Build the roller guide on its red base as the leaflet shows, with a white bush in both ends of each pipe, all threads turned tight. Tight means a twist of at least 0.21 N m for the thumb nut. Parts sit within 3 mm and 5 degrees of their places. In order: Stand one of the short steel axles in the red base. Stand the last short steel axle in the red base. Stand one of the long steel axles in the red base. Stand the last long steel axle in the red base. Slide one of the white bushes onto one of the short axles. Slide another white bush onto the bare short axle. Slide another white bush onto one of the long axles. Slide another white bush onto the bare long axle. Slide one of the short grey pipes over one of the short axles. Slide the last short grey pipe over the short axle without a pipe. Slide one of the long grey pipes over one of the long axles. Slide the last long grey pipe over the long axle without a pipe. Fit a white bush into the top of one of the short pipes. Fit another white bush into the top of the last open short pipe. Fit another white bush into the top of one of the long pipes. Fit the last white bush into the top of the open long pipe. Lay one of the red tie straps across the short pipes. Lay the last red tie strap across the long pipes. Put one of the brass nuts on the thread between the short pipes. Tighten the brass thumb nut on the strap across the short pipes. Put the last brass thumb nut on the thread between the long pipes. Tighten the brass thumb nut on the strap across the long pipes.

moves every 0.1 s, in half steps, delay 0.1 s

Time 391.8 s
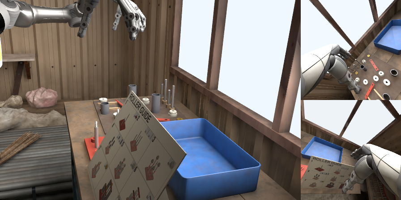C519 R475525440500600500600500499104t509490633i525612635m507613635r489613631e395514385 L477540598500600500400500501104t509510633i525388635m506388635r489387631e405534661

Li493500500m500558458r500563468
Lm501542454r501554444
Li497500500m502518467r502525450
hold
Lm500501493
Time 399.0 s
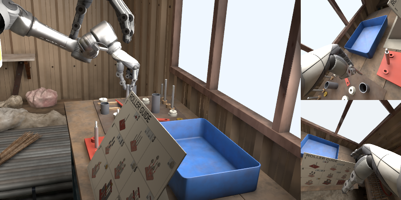C519 R472525430500600500600500492104t509490633i525612635m507613635r489613631e388513381 L479592544500600500404500527000t517461634i517438635m507451568r489453560e420573629

L454508404500508500500t501486495e524516426
L456510403500506500500t501486495e524516422
L458512401498506500500t501486495e519516420
L460516403498508500500t501486495e515514418
L462522405500508500500t501486495e509514419
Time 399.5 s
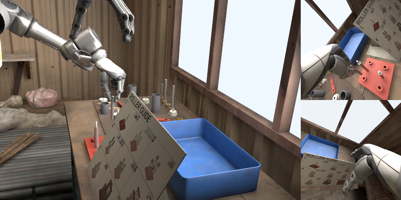C519 R472525430500600500600500492104t509490633i525612635m507613635r489613631e388513381 L468596516500600500406500533000t517460634i517438635m507451568r489453560e426577608

L464530409500506500500t501486495e504516423
L469538416498506500500t501486495e498518432
L477546438t501486495
L485550461498504500500t501486495
L491544483t501486495
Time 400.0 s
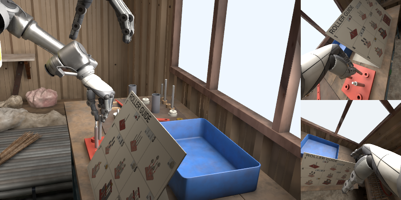C519 R472525430500600500600500492104t509490633i525612635m507613635r489613631e388513381 L460606494500600500407500537000t517460634i517438635m507451568r489453560e427582590

L496530496t501486495
L498514502t501486495
Lt501486495
Lt501486495
L498498502t501486495
